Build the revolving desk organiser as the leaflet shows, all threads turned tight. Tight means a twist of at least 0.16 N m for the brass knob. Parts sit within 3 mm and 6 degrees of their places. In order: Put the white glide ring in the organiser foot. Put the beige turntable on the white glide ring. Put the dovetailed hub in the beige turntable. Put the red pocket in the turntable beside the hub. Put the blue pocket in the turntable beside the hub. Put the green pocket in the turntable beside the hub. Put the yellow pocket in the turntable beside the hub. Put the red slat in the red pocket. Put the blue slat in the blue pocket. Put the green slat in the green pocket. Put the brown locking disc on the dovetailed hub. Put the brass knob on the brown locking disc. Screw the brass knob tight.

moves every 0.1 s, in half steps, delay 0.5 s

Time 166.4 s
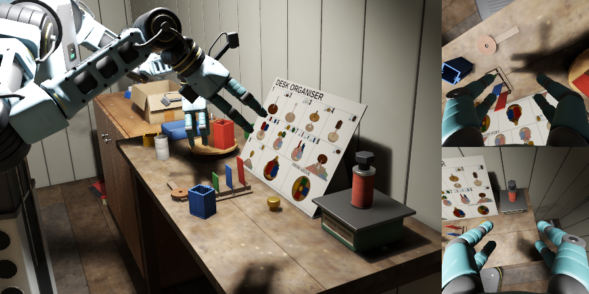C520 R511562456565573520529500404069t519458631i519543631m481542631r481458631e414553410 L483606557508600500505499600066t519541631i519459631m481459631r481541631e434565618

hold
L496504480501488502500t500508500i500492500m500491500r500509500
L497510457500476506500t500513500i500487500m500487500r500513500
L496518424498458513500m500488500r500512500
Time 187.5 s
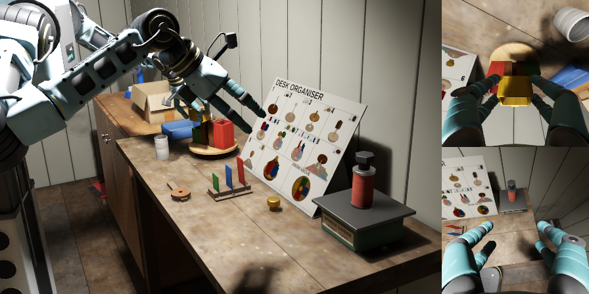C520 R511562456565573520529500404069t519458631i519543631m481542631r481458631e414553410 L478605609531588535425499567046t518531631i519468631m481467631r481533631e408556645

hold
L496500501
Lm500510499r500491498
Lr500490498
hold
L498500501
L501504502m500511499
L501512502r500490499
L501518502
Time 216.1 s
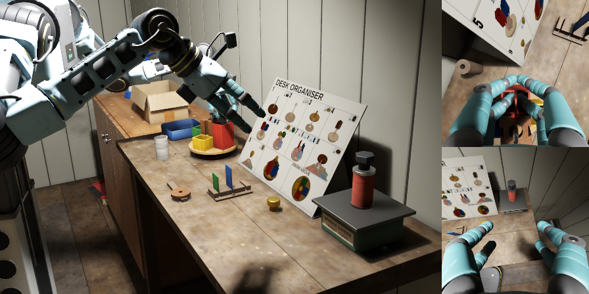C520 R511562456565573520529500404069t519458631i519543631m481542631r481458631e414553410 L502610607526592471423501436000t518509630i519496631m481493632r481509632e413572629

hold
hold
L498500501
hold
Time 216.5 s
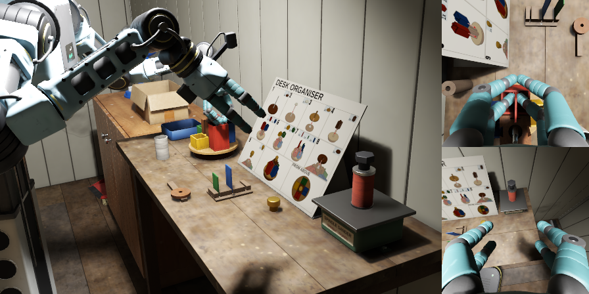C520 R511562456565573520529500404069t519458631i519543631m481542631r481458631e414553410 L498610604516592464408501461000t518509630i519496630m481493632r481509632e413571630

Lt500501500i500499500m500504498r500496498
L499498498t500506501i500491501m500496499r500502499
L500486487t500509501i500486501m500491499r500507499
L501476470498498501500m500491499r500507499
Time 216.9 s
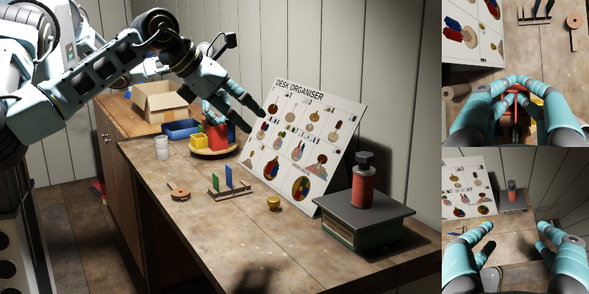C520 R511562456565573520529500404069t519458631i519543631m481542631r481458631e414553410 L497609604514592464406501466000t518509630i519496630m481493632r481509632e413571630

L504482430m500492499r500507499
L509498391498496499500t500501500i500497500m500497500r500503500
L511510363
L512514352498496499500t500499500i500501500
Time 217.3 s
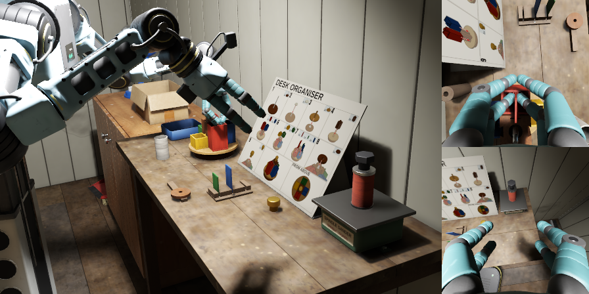C520 R511562456565573520529500404069t519458631i519543631m481542631r481458631e414553410 L497609604514592464406501466004t518512631i519492631m481492632r481510632e414571630

L511514350498496499500
L511514350496496499500
L512514352t500499500i500501500
L511514357498496499500
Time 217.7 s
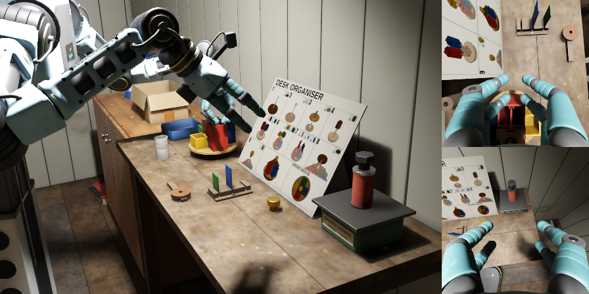C520 R511562456565573520529500404069t519458631i519543631m481542631r481458631e414552410 L498608590515592463406501465019t518518631i519482631m481484631r481516631e417574624

L510514374498496499500
L508514393
L505520432
L500528466
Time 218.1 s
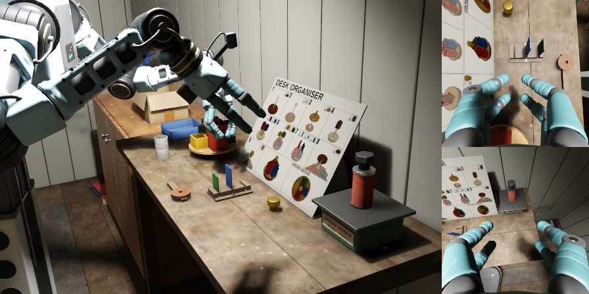C520 R511562456565573520529500404069t519458631i519543631m481542631r481458631e414552410 L501610567515591462407500463018t518517631i519483631m481484631r481516631e422576614

L497524490
hold
hold
hold
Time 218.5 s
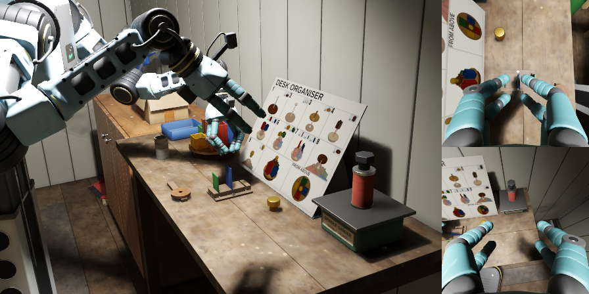C520 R511562456565573520529500404069t519458631i519543631m481542631r481458631e414552410 L504613542516591462408500461016t518516631i519483631m481484631r481516631e429577599

hold
L499498502
hold
L499496504
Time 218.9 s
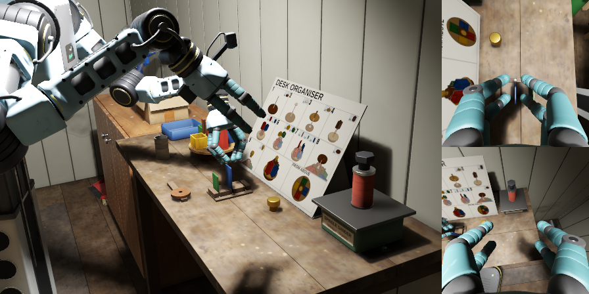C520 R511562456565573520529500404069t519458631i519543631m481542631r481458631e414552410 L504617539516591461408500461016t518516631i519483631m481484631r481516631e428578598

hold
hold
hold
L498512501499498498500t500495500i500506500m500505500r500495500
L498524501
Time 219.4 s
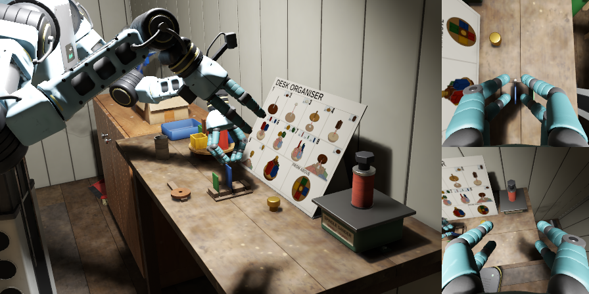C520 R511562456565573520529500404069t519458631i519543631m481542631r481458631e414552410 L504617539517591461408500461016t518516631i519483631m481484631r481516631e428578598

L498530501t500495500m500505500r500495500
L498526501t500495500i500506500m500505500r500495500
Lt500495500i500506500m500505500r500495500
L496506501t500495500i500506500m500505500r500495500
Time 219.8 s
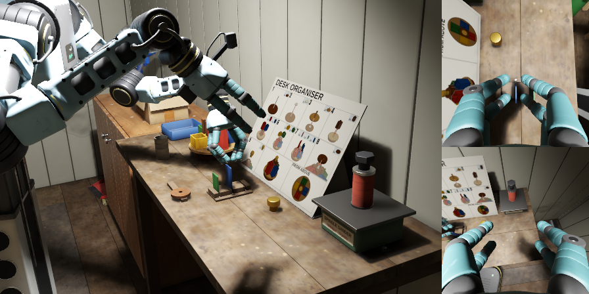C520 R511562456565573520529500404069t519458631i519543631m481542631r481458631e414552410 L504616539517591461408500461016t518516631i519484631m481484631r481516631e429578598

Lt500495500m500505500r500495500
Lt500498498i500503498m500504498r500497498
Lt500497498i500505497m500505497r500495497
L499498502t500498498
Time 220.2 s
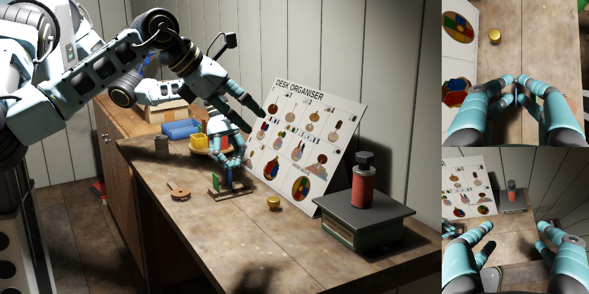C520 R511562456565573520529500404069t519458631i519543631m481542631r481458631e414552410 L504622539517591461408501460001t518509631i519491631m481491631r481510631e427579597

L499480502
L498458507500498500500
L498438534500484500500
L500430569501466502500e491496540
L500428602502450501500
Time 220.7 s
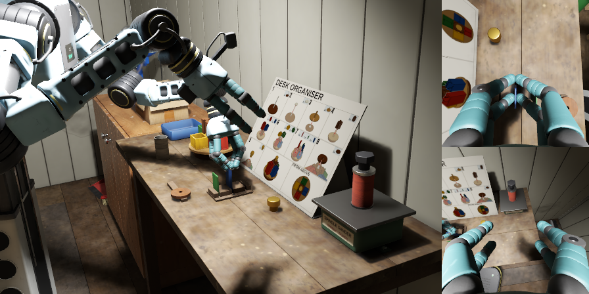C520 R511562456565573520529500404069t519458631i519543631m481542631r481458631e414552410 L504622539518591461408501460000t518507631i519493631m481492631r481508631e427579597

L500430623503440503500
L501434634504434505500
L504434637504432505500
L504436637504432505500
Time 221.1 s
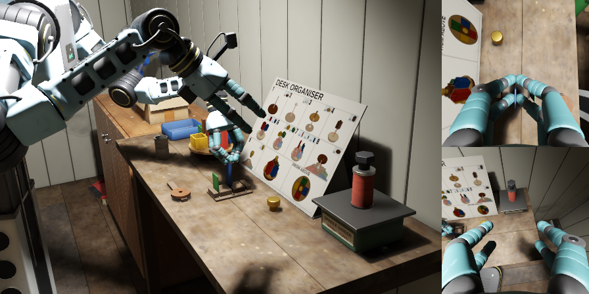C520 R511562456565573520529500404069t519458631i519543631m481542631r481458631e414552410 L504614542520591462411501455000t518507631i519494631m481492631r481508631e427579600

L502436639504430505500
L502440639502430506500
L503444643502428506500t500498499i500504498
L503452643502428508500
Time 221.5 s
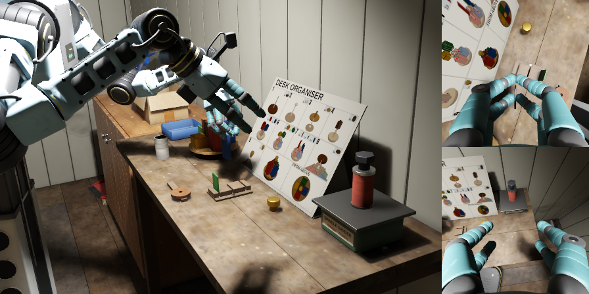C520 R511562456565573520529500404069t519458631i519543631m481542631r481458631e414552410 L505604560529591471429500430000t518507631i519494631m481492631r481508631e423578608

L505462647502426508500i500503498
L504482645502428508500e507478531
L505504641500430506500
L502532618499440504500
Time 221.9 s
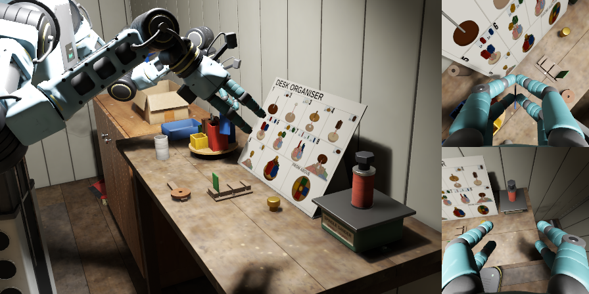C520 R511562456565573520529500404069t519458631i519543631m481542631r481458631e414552410 L505593585535593486463499407000t518507631i519494631m481492631r481508631e422577614

L501550592501454504500
L500554556502472501500
L498548528502486501500
L497530509
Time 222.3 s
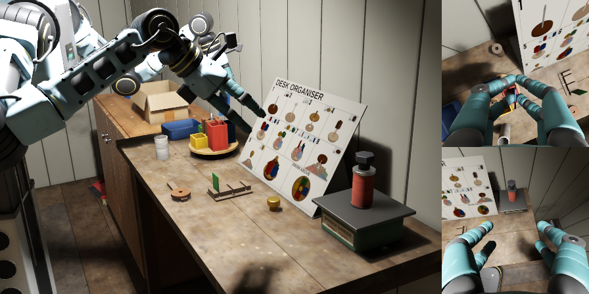C520 R511562456565573520529500404069t519458631i519543631m481542631r481458631e414552410 L506586610534594501506499400000t518507630i519494630m481492631r481508631e423574619

L497514503500498500500
L498504501
hold
hold
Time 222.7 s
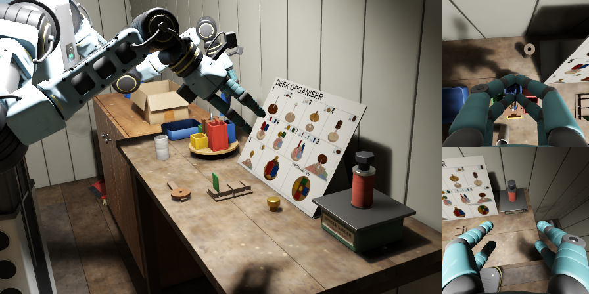C520 R511562456565573520529500404069t519458631i519543631m481542631r481458631e414553410 L507593628529595510535499406000t518507630i519494630m481492631r481508631e421573621

hold
hold
hold
hold
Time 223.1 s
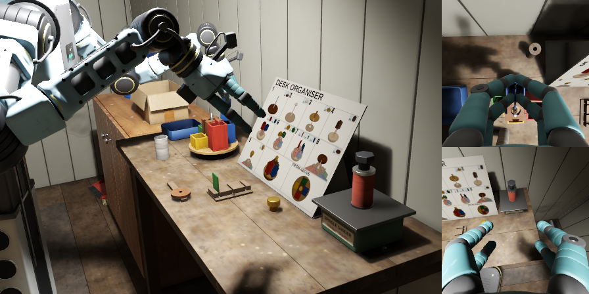C520 R511562456565573520529500404069t519458631i519543631m481542631r481458631e414553410 L507597629529595511537499407000t518507630i519494630m481492631r481508631e420574621

L496500499
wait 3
L500498500502500499500
L500498500502498501500
L500498500504498501500
L500500500
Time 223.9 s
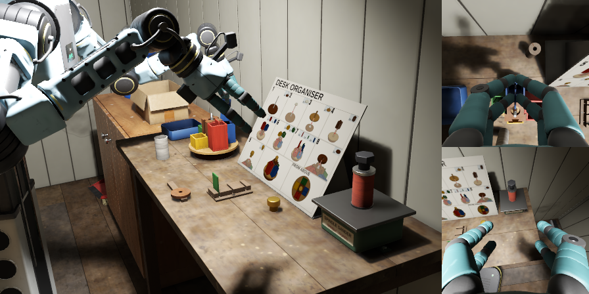C520 R511562456565573520529500404069t519458631i519543631m481542631r481458631e414553410 L507597628529595511537499407000t518507630i519494630m481492631r481508631e420574621

L500502500502500501500
L498504501
L498506501
L498506501
L501506502
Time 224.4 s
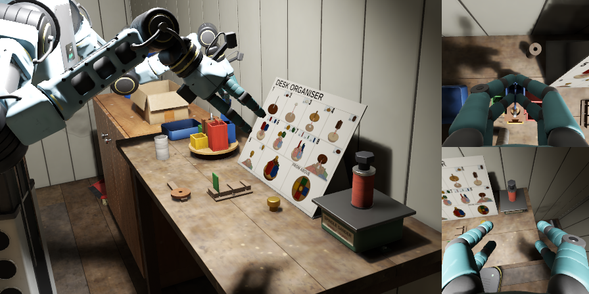C520 R511562456565573520529500404069t519458631i519543631m481542631r481458631e414553410 L507597628528595513538501408000t518507630i519494630m481492631r481508631e421574621

hold
L501502504
L501502504
L498506501501500496500
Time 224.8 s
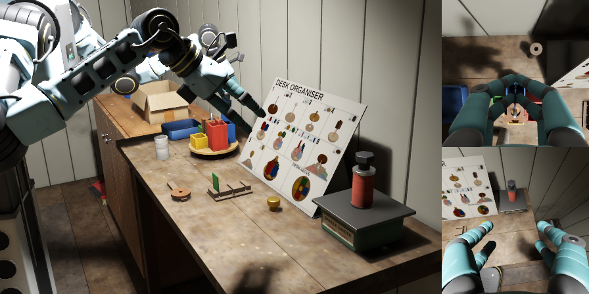C520 R511562456565573520529500404069t519458631i519543631m481542631r481458631e414553410 L507598628528595513538502407000t518507630i519494630m481492631r481508631e421574620

L493508498502500493500
hold
hold
hold
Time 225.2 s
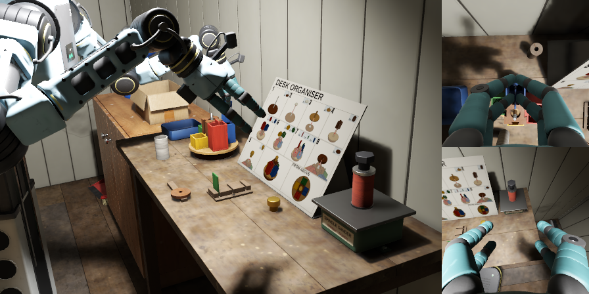C520 R511562456565573520529500404069t519458631i519543631m481542631r481458631e414553410 L508598629528595513538502407000t518507630i519494630m481492631r481508631e421574620

hold
hold
hold
L493508498503500495500
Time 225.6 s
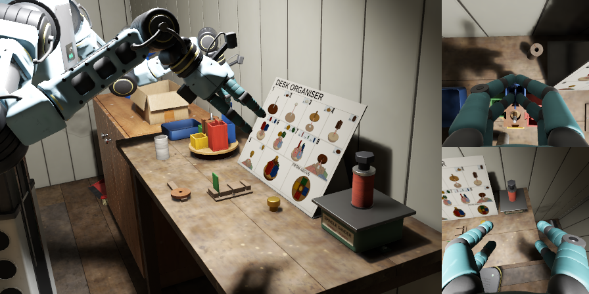C520 R511562456565573520529500404069t519458631i519543631m481542631r481458631e414553410 L507600629530594514538502408000t518507630i519494630m481492631r481508631e419575620

L489516497503500491500
L486524496504500486500
L485530498504500486500
L489542499
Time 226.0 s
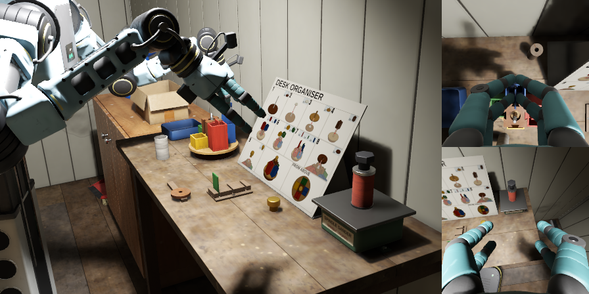C520 R511562456565573520529500404069t519458631i519543631m481542631r481458631e414552410 L507600629530594514538502408000t518507630i519494630m481492631r481508631e419575620

L494554500
L498552499e484508496
L498542499502502499500e489504499
L498524494502512499500e491500505
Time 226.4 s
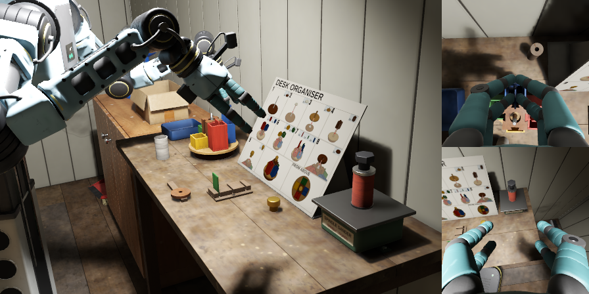C520 R511562456565573520529500404069t519458631i519543631m481542631r481458631e414553410 L506603628536592516538502408000t518507630i519494630m481492631r481508631e413578620

L500510487499526498500e493498511
L501502477499544498500e493492517
L503500470500560500500
L500500465500570500500
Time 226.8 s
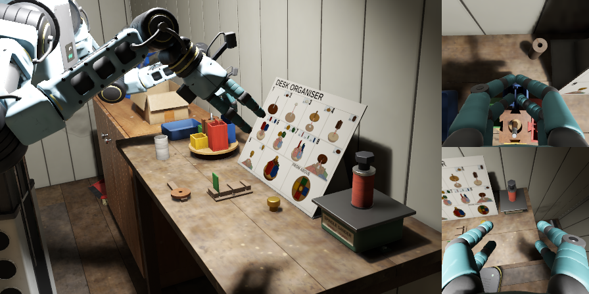C520 R511562456565573520529500404069t519458631i519543631m481542631r481458631e414552410 L505611628538591517538502408000t518507630i519494630m481492631r481508631e410580619

L497500463500572500500
L493498462498574501500
L490498466498574501500
L485498465498574501500
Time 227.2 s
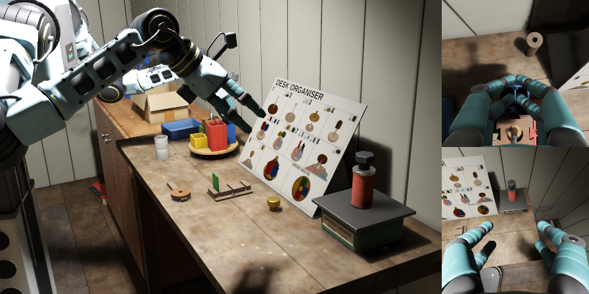C520 R511562456565573520529500404069t519458631i519543631m481542631r481458631e414553410 L506614625540591512525502403000t518507630i519494630m481492631r481508631e408579621

L480500468499572498500
L476500470499572498500
L473498473500572500500
L469498474498574501500
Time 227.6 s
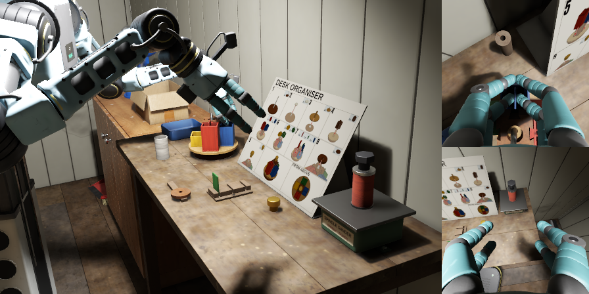C520 R511562456565573520529500404069t519458631i519543631m481542631r481458631e414552410 L506614619542591495482503402000t518507630i519494630m481492631r481508630e408577625

L468500478498572501500
L472500483498560501500
L478498490500546500500
L486500494500528500500
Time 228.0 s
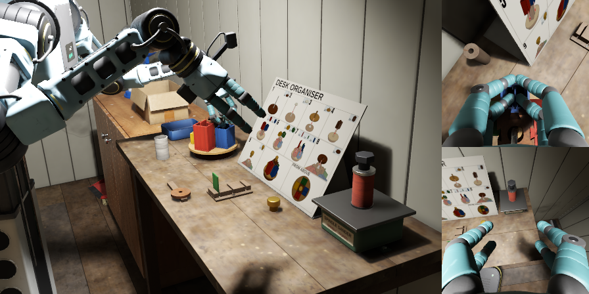C520 R511562456565573520529500404069t519458631i519543631m481542631r481458631e414552410 L503614612535591477441503419000t518507630i519494630m481492631r481508630e408574628

L491500498
hold
hold
hold
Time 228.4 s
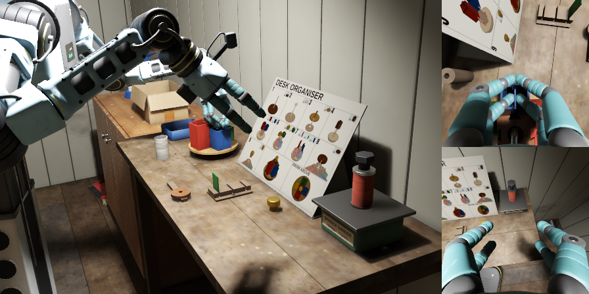C520 R511562456565573520529500404069t519458631i519543631m481542631r481458631e414552410 L498614608523591464413502451000t518507630i519494630m481492631r481508630e409572631

hold
Lt500499500i500502499m500504499r500497499
L498496501t500504500i500497500m500499499r500502500
L497478497t500508500i500492500m500494500r500506500
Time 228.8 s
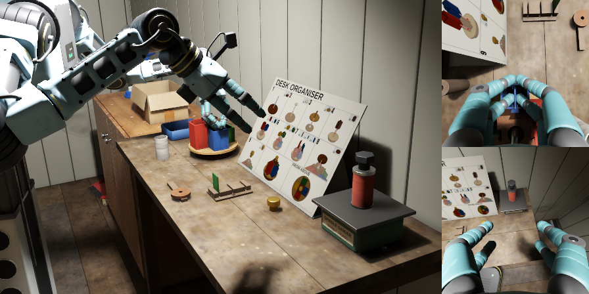C520 R511562456565573520529500404069t519458631i519543631m481542631r481458631e414552410 L496614607518591462408502462000t518507630i519494630m481492631r481508630e410571631

L498458486t500509500i500490500m500492500r500508500
L498458451i500493501
L496474409
L494496376498498501500
L494510362
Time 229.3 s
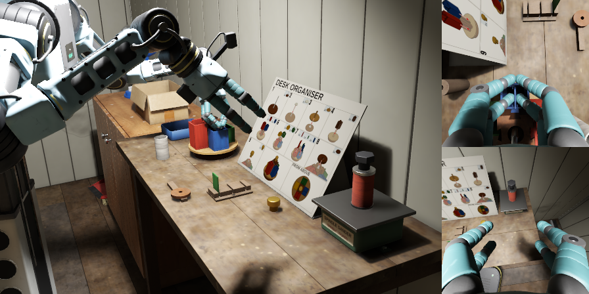C520 R511562456565573520529500404069t519458631i519543631m481542631r481458631e414552410 L496613607518591462408502462000t518508631i519492630m481491631r481509631e410571631

L494518356
L494522356498500501500
L494522356
L494522356
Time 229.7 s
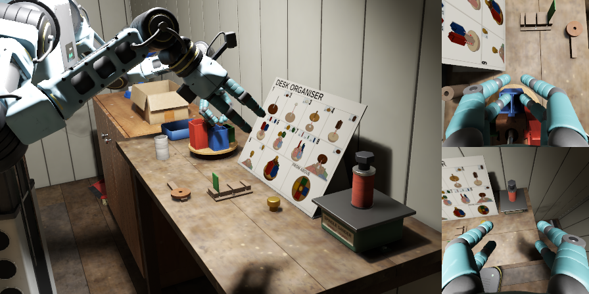C520 R511562456565573520529500404069t519458631i519543631m481542631r481458631e414552410 L496608599518591462408502462015t518516631i519485631m481484631r481515631e411571630

L493522358498498501500
L492522362
L493520379
L495520401500500500500
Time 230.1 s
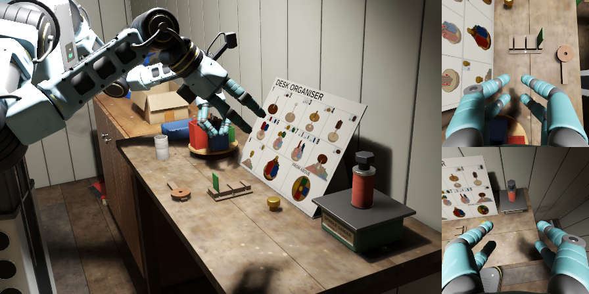C520 R511562456565573520529500404069t519458631i519543631m481542631r481458631e414552410 L496611574518591462408501461016t518516631i519484631m481484631r481516631e415577620

L496526437
L497530470
L498522492
hold
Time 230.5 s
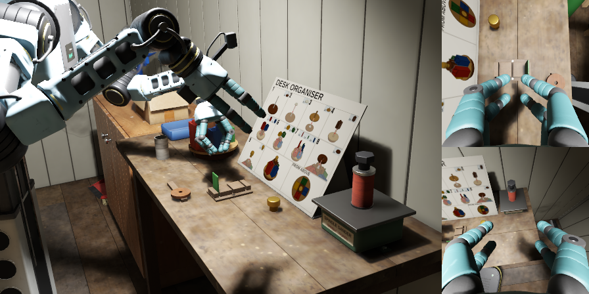C520 R511562456565573520529500404069t519458631i519543631m481542631r481458631e414552410 L495616546517591462408500460016t518516631i519484631m481484631r481516631e421581604

L496502501
hold
hold
L496510501t500496500i500505500m500505500r500496500
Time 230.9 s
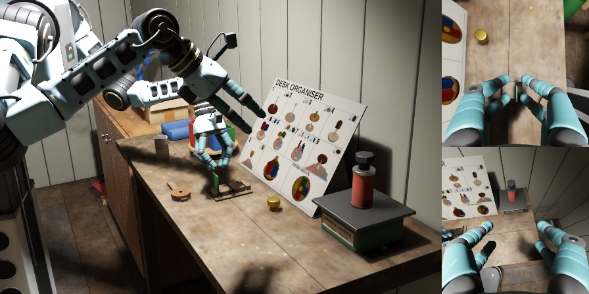C520 R511562456565573520529500404069t519458631i519543631m481542631r481458631e414552410 L495620535517591462408500460016t518516631i519484631m481484631r481516631e423581598

L494520502
L494526502i500505500
L497524503499500498500t500496500i500505500m500505500r500496500
L497516503t500496500i500505500m500505500r500496500
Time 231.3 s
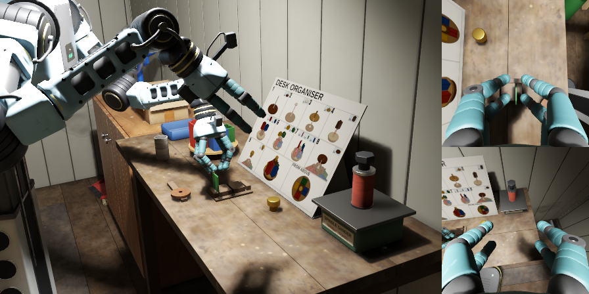C520 R511562456565573520529500404069t519458631i519543631m481542631r481458631e414552410 L495621535517591462408500460016t518516631i519484631m481484631r481516631e422581598

Lt500496500i500505500m500505500r500496500
Lt500496500i500505500m500505500r500496500
L498498501t500496500m500504500r500496500
Lt500496500m500500499r500501500
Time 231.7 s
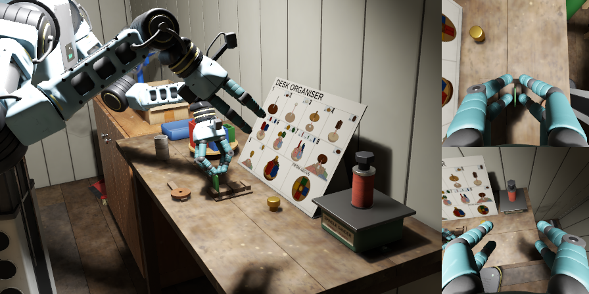C520 R511562456565573520529500404069t519458631i519543631m481542631r481458631e414552410 L495624535517591462408500460008t518513631i519488631m481488631r481513631e421582598

L498496501t500499499i500504498m500504498r500497498
L498480501t500498499i500506497m500506497r500495498
L497458505t500497499i500508497m500507498r500493498
L499434517500492500500t500497499i500507497
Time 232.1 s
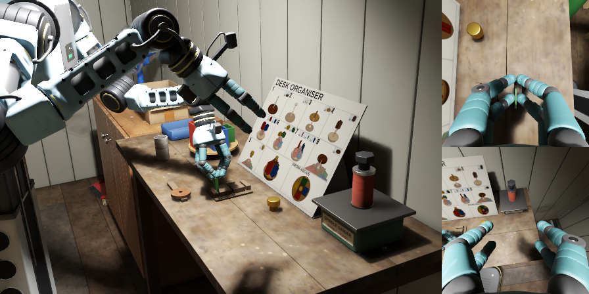C520 R511562456565573520529500404069t519458631i519543631m481542631r481458631e414552410 L494626535518591461408501460000t518509631i519493631m481492631r481510631e421582598

L501422537501482502500
L505428574501464502500
L510444608503448503500
L513456632503436503500e476500551
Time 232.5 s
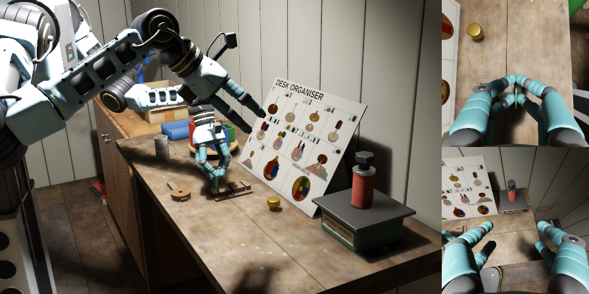C520 R511562456565573520529500404069t519458631i519543631m481542631r481458631e414552410 L495624535518591461408501460000t518508631i519495631m481493631r481509631e421582598

L513462640504430505500
L514464644504428505500i500505498
L516466642504428505500
L516466643504428505500t500498499
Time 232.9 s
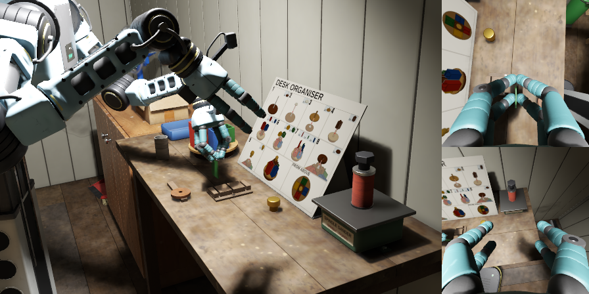C520 R511562456565573520529500404069t519458631i519543631m481542631r481458631e414552410 L495612543522591464415501448000t518508631i519495631m481493632r481509631e420582603

L516466643504428505500
L514464644504428505500
L514464644502428506500
L514464644502428506500e518478526
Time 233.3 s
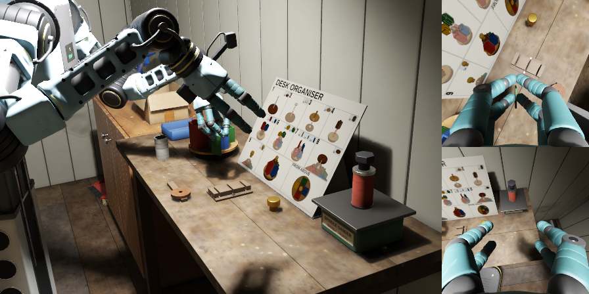C520 R511562456565573520529500404069t519458631i519543631m481542631r481458631e414553410 L498605567532592477443499418000t518508631i519495631m481493632r481509631e415581611

L516468643500430506500
L517478639502430506500
L515496631500434506500
L510526603501448504500
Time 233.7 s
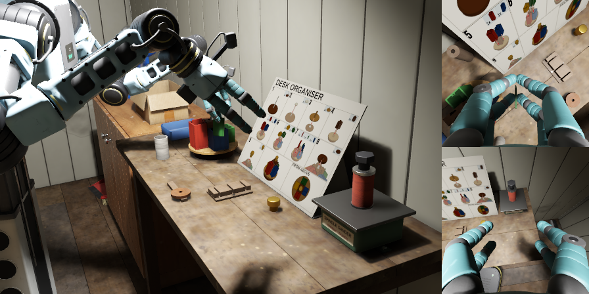C520 R511562456565573520529500404069t519458631i519543631m481542631r481458631e414553410 L501600589535593491478499403000t518508631i519495631m481493632r481509631e415580614

L505550574501464502500
L502558541501480502500i500504498
L499550519
L498532507502496499500
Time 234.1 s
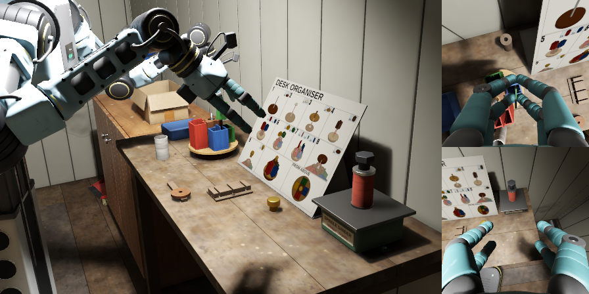C520 R511562456565573520529500404069t519458631i519543631m481542631r481458631e414552410 L504594614532594506520499402000t518508631i519495631m481493632r481509631e418577618

Lt500498499
hold
hold
hold
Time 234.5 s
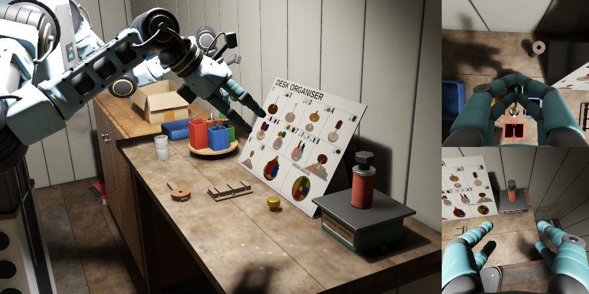C520 R511562456565573520529500404069t519458631i519543631m481542631r481458631e414553410 L505600629528595513544499410000t518508631i519495631m481493632r481509631e419576619

hold
hold
L495500497499500502500
L494500495497500503500
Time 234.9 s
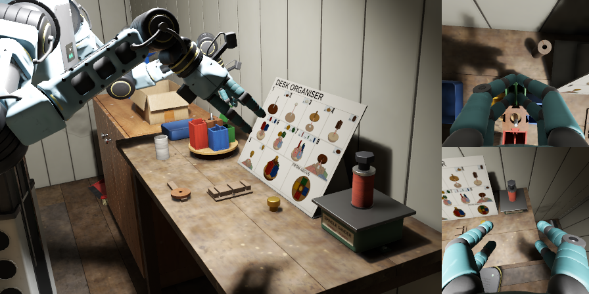C520 R511562456565573520529500404069t519458631i519543631m481542631r481458631e414552410 L505605630528595514546500411000t518508631i519495631m481493632r481509631e418577619

L490502495495500506500
L486502496496500507500t500499499
L484502496497500509500
L484502496497500509500
L488502495t500498499
L493502496497500503500
hold
